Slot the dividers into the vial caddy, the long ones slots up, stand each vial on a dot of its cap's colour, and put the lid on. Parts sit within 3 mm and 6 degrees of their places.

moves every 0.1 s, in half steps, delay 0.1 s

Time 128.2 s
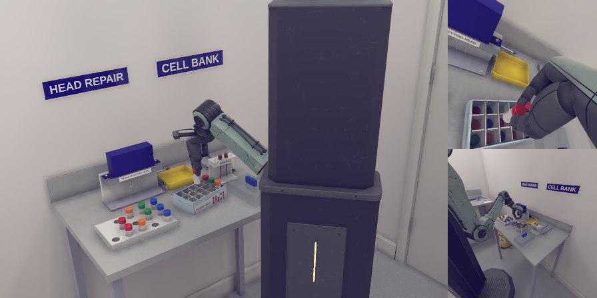C524 R470677605500600499474501597008t520537648i521574650m508554576r486552568e548658537

hold
hold
hold
R500508500503500500500
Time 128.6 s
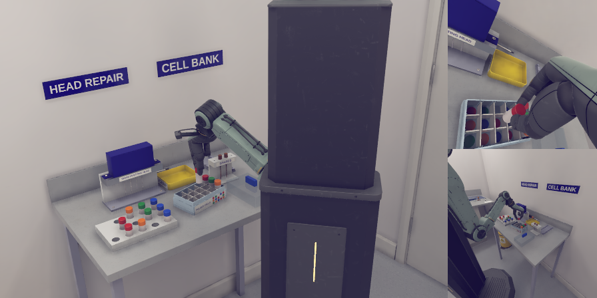C524 R471677606500600500474500597008t520537648i521574650m508554576r486552568e548658537

R502518499504500502500
R502532499
R500540500
R500544500
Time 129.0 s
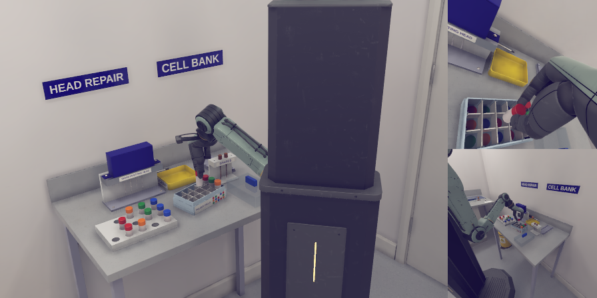C524 R471681606500600502474498597008t520537648i521574650m508554576r486552568e550658536

R500542500
R500534500
R500524500
R500516500
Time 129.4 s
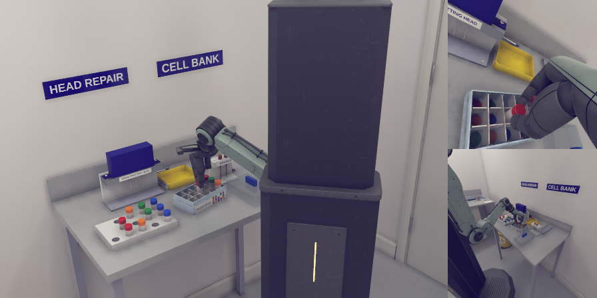C524 R471690607500600501474499597008t520537648i521574650m508554576r486552568e553659534

R502510499
hold
R500500500t500509498i502490497
hold
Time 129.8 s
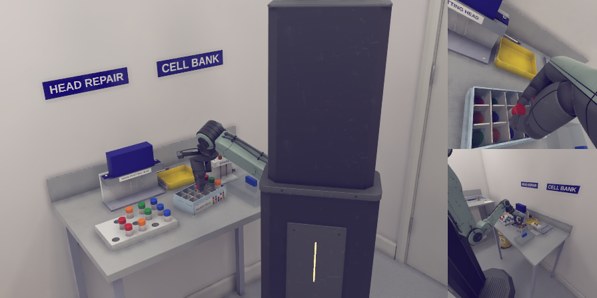C524 R471693606499600502474498597008t520537648i521574650m508554576r486552568e554659534

hold
R500500500500502500500t500504499i500495499
R500500500500504500500t501500500i499500500
Ri499501500
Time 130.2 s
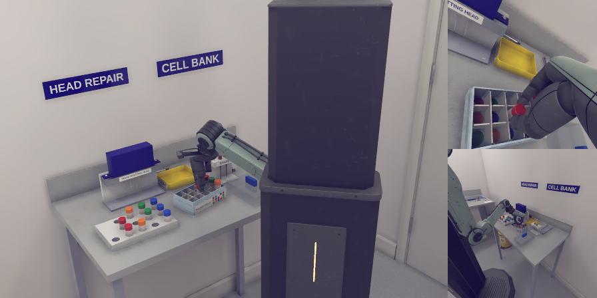C524 R471693606499600502475498597008t519536648i521574650m508554576r486552568e554659534

Rt500499500i500501500
Ri500501500
Rt500499500i500501500
Rt500495500i499505500m500500501r500500501
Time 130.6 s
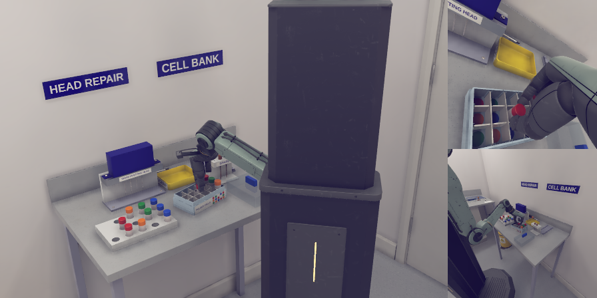C524 R471693606499600502476498597011t520535649i521576651m508554576r486552568e554659534

Rt500491500i499509499m500500502r500498505
Rt500489500i499511499m500499508r500497508
Rm500499506r500497508
Rt500497500i500505500m500500507r500499506
